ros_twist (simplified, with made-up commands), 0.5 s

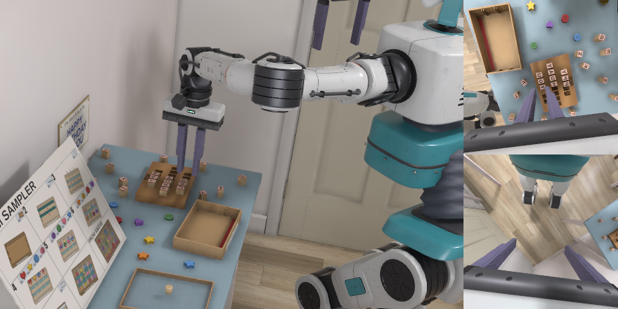R 372 20 295, 0 0 -100, 0 100 0, 128. L 295 510 64, 0 0 -100, 77 64 0, 25. Base. Camera -838 1317 817, 69 -57 -45, -58 -80 12

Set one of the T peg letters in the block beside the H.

right_twist: {linear: {x: 0.000, y: 0.000, z: 0.000}, angular: {x: 0.00, y: 0.00, z: 0.00}}
right_gripper: {position: 0.128}
left_twist: {linear: {x: -0.063, y: -0.079, z: 0.004}, angular: {x: 0.01, y: -0.01, z: -1.61}}
left_gripper: {position: 0.029}
cmd_vel: {linear: {x: 0.000, y: 0.000}, angular: {z: 0.000}}
